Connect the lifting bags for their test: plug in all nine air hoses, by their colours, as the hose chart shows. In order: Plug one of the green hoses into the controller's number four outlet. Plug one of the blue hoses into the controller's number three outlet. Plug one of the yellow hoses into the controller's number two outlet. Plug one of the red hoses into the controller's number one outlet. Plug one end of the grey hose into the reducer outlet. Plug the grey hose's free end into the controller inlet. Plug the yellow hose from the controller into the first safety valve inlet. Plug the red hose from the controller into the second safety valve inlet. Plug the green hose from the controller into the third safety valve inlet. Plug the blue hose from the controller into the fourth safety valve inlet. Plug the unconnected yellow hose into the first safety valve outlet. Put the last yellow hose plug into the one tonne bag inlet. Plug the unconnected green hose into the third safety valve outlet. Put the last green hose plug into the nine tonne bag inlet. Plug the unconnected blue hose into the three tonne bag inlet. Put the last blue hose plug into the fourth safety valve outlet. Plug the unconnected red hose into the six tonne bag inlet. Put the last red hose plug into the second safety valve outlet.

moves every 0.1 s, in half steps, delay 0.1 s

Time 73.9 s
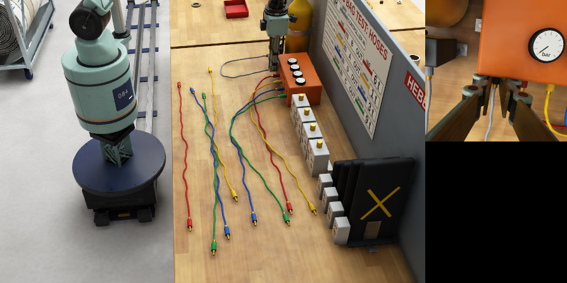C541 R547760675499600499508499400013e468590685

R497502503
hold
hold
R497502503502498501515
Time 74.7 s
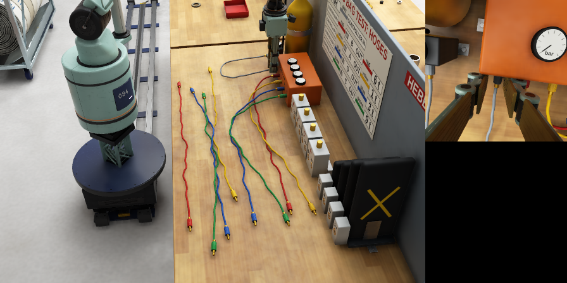C541 R547760675500600500508500400029e467589685

hold
R484490496
R458472494
R455452482500504500500
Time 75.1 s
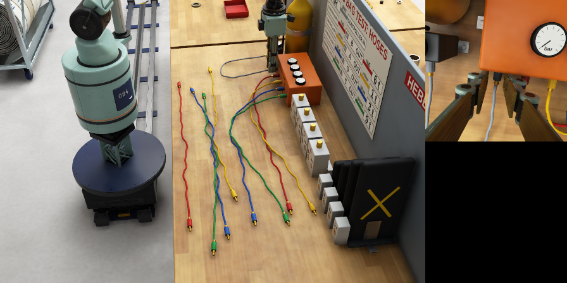C541 R544759675500600500508500400029e466588685

R476444463499512498500
R496454439501518498500
R503470415502520499500
R506488402502520499500
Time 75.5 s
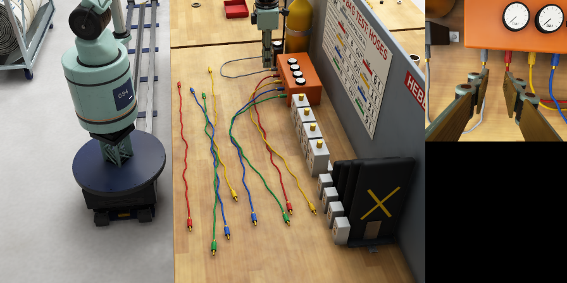C541 R540748665503600500498500400029e456580681

R500498398499520498500
R493500395499520496500
R496500397499520496500
R496500397499522496500
